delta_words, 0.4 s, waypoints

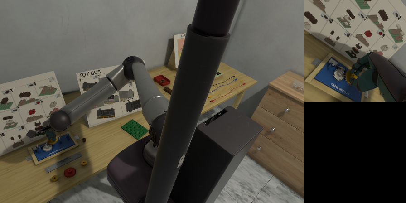R -355 790 655, -2 100 3, -66 -4 75, 8, tips 14 34 124, 23 57 125, 6 58 125, -10 43 56, -22 42 51. Base. Camera 1621, 9 61 79, 99 -14 0

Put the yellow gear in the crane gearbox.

R down 11 near 1 close 8t502515495i499493497m500494497r500499500l501500500 B500500500
